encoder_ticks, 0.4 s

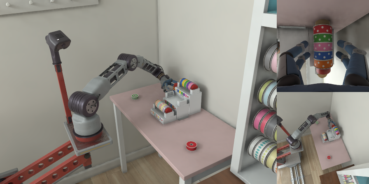R joints -28 69 54 -59 91 37, 994 125 82, 15 -89 -42, 99 16 0, 77, tips 19 -47 147, 18 47 146, -18 47 146, -18 -47 147. Torso joints 366. Base. Camera 84 -1174 856, 38 81 -44, 89 -45 -6
1731,2835,2662,1375,3080,2472,77,19,-47,147,18,47,146,-18,47,146,-18,-47,147,366,0,0,2048

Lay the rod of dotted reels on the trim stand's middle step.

1734,2837,2667,1369,3075,2481,63,19,-38,147,18,38,146,-18,38,146,-18,-38,147,366,0,0,2048
